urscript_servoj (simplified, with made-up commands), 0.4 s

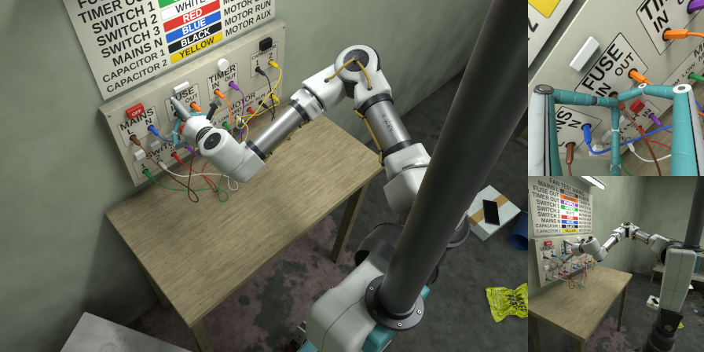R joints 111 29 -120 118 23 -83 -79, 748 -69 248, 92 -14 -36, -39 -19 -90, 5, tips 0 -2 162, 11 4 168, -11 5 167. Torso joints 286. Base. Camera -17 295 1036, 44 -41 -80, -66 -75 1
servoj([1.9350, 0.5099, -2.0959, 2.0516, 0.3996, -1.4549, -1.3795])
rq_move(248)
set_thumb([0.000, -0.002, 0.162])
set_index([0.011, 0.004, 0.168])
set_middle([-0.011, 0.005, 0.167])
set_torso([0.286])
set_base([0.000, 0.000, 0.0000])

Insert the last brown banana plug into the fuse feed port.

servoj([1.8649, 0.5547, -2.2027, 2.0902, 0.0161, -1.4974, -1.2718])
rq_move(224)
set_thumb([0.000, -0.016, 0.167])
set_index([0.015, 0.010, 0.167])
set_middle([-0.014, 0.008, 0.167])
